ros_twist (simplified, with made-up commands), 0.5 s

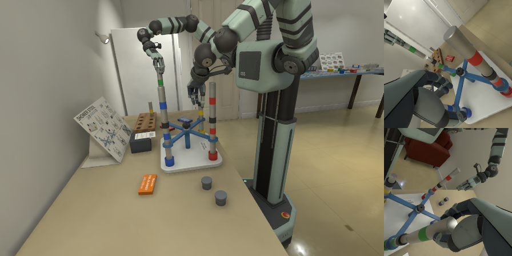R 495 -261 418, -1 0 -100, -20 98 0, 22, tips 13 22 104, 20 56 105, 5 56 105, -8 35 47. L 456 93 322, -2 1 -100, 4 100 1, 45, tips 13 -10 104, 20 -69 105, 5 -68 105, -8 -33 55. Base. Camera 779 717 521, -39 -83 -40, -90 44 -5

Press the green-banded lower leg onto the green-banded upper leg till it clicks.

right_twist: {linear: {x: -0.007, y: 0.000, z: -0.013}, angular: {x: 0.00, y: 0.00, z: 0.00}}
right_gripper: {position: 0.008}
right_thumb: {thumb_x: 0.000, thumb_y: 0.000, thumb_z: 0.000}
right_index: {index_x: 0.000, index_y: 0.000, index_z: 0.000}
right_middle: {middle_x: 0.000, middle_y: 0.000, middle_z: 0.000}
right_ring: {ring_x: 0.000, ring_y: 0.000, ring_z: 0.000}
left_twist: {linear: {x: -0.001, y: 0.001, z: 0.000}, angular: {x: 0.00, y: 0.00, z: 0.00}}
left_gripper: {position: 0.045}
left_thumb: {thumb_x: 0.000, thumb_y: 0.000, thumb_z: 0.000}
left_index: {index_x: 0.000, index_y: 0.000, index_z: 0.000}
left_middle: {middle_x: 0.000, middle_y: 0.000, middle_z: 0.000}
left_ring: {ring_x: 0.000, ring_y: 0.000, ring_z: 0.000}
cmd_vel: {linear: {x: 0.000, y: 0.000}, angular: {z: 0.000}}
